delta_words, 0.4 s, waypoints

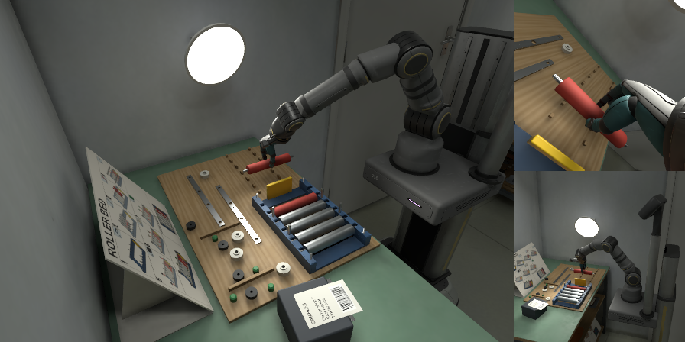R 18 542 862, 1 100 -3, -48 4 88, 14, tips 13 21 105, 12 57 106, 6 37 54. Base. Camera 647, -2 55 83, 100 4 0

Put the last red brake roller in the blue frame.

R right 49 down 14 near 92 tipaway 0 close 14t502522493i503478492m500500500 B500500500
